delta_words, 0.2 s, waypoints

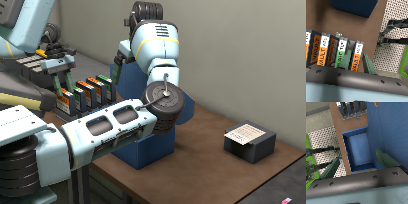R -57 479 1196, -22 94 25, 73 -1 68, 110. L -300 622 1388, 24 94 -25, -73 0 -68, 35. Base. Camera 733, 1 43 90, 100 -2 0

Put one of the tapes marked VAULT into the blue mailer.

R right 0 L down 20 close 35 B500500500
